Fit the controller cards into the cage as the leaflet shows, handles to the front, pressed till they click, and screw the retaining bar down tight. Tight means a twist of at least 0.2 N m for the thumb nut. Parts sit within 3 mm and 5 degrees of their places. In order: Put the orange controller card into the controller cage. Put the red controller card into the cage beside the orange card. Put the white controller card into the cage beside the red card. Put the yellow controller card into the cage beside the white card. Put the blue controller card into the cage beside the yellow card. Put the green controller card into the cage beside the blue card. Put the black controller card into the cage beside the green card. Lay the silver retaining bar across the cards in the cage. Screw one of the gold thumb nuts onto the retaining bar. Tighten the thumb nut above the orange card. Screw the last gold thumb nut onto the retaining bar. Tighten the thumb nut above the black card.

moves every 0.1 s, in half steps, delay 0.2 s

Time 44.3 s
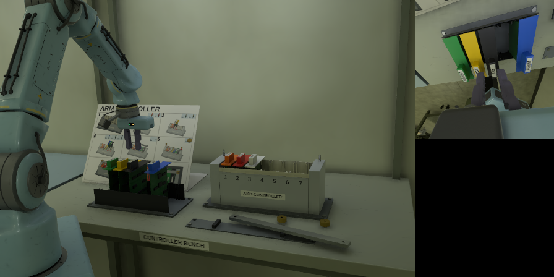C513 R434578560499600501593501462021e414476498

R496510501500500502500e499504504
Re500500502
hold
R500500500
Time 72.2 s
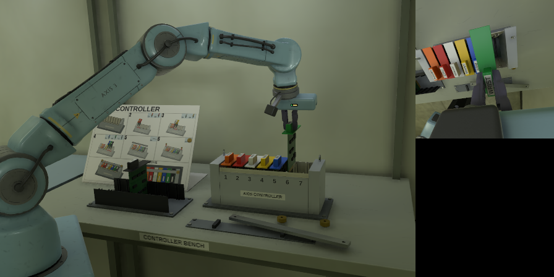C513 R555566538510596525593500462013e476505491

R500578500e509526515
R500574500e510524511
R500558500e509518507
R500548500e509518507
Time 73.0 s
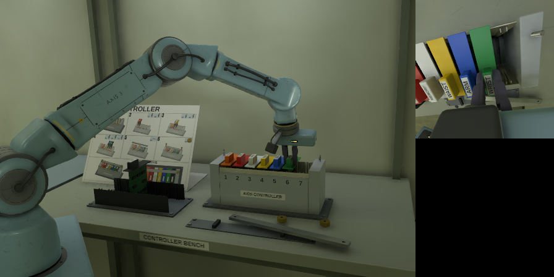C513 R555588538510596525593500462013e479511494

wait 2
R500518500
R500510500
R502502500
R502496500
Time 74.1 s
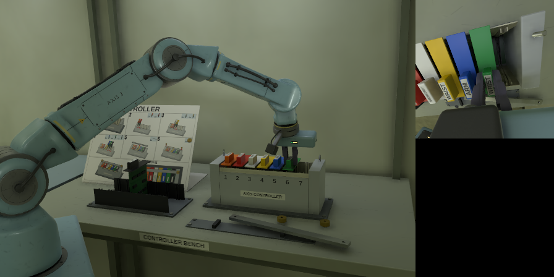C513 R555588538510596525593500462013e479511494

R500496498500500500508
hold
hold
R500494500
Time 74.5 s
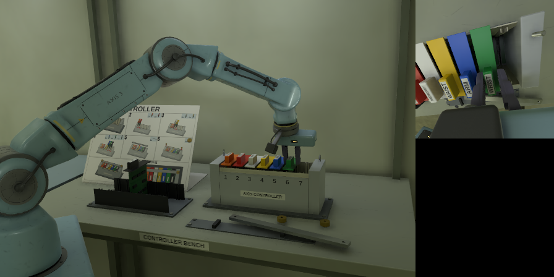C513 R555588538510596525593500462021e478511494

R498484500
R490466502
R478448504
R453454510
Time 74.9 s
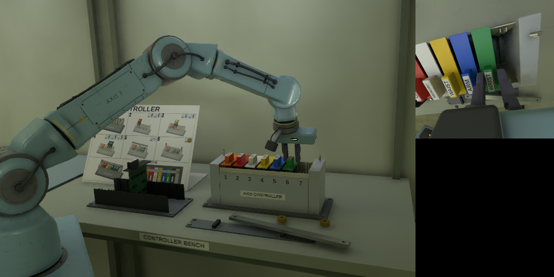C513 R554584538510596525593501462021e477509494

R421478513502500502500
R403496516
R397498517502498500500e428440508
R398500519
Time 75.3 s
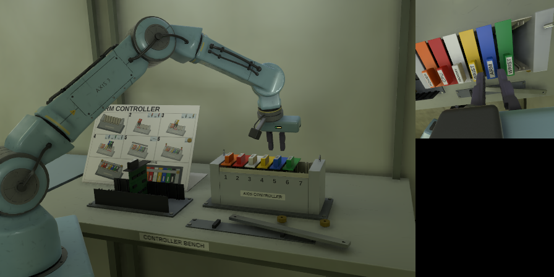C513 R539578540509596526593501462021e466496494

R397500517502500500500
R397500517
R397500517502500500500
R397500517
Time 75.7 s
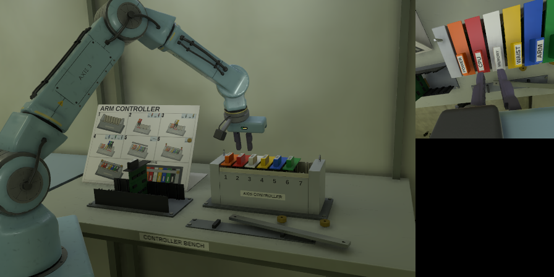C513 R517577544510596528593501462021e451485494

R399500517502500500500
R399500517
R399500517502500500500
R397500517
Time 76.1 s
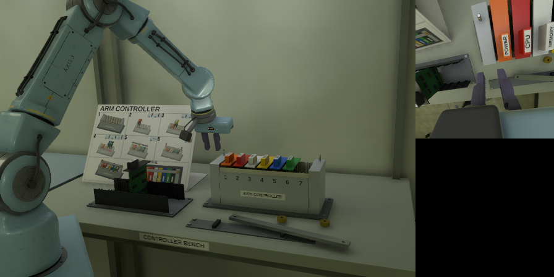C513 R494577548511595529593501462021e438478493

R399500517502500500500e437480496
R399500517
R397500517502500500500
R399500517
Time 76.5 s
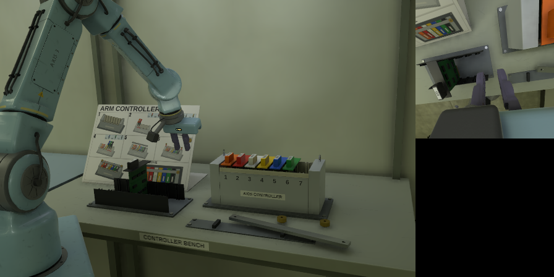C513 R469577552512595531593501462021e425473491

R399500517502498500500
R403500516
R411500515502500500500
R433506511
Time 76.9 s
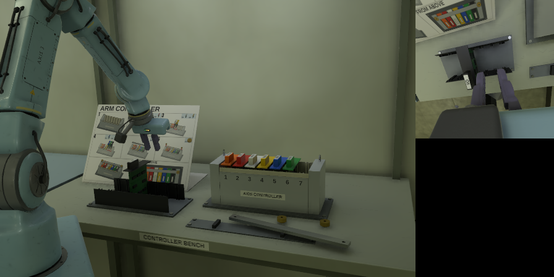C513 R450577555512594532593501463021e412471490

R464514506
R488516502
hold
R500502500
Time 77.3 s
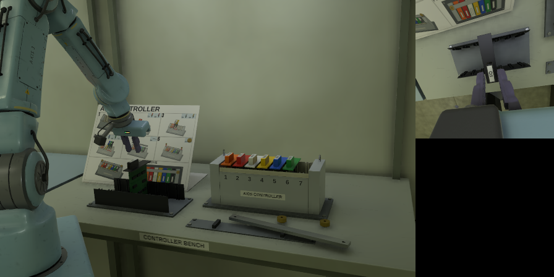C513 R441579557512594532593501462021e407471491

hold
hold
R500510500
R500522502
R500534502
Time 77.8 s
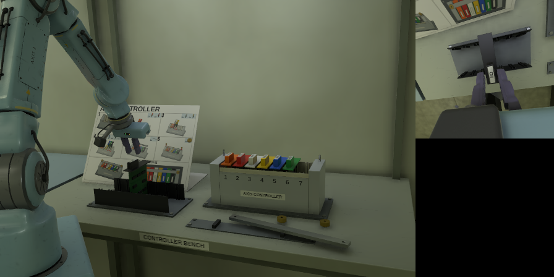C513 R440580557512594532593501462021e408471492

R502540500
R504536497
R504524499
R502512500
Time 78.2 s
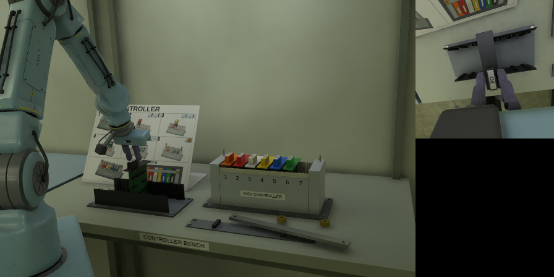C513 R441587557512594532593501462021e412474496

hold
hold
R500500500502500500479
hold
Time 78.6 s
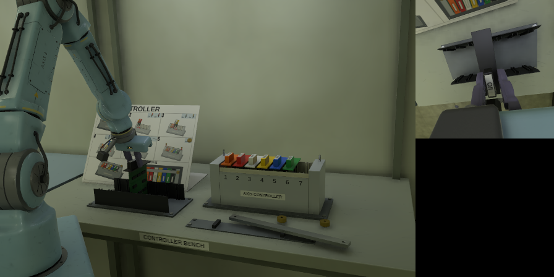C513 R441590557512594532593501462021e413475497

hold
hold
hold
hold
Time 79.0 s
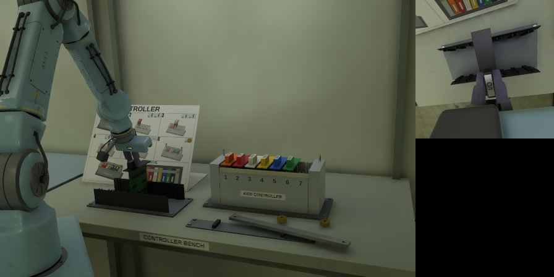C513 R441590557512594533593501462013e414475497

R500498500
R498486500
R498470500
R500450500
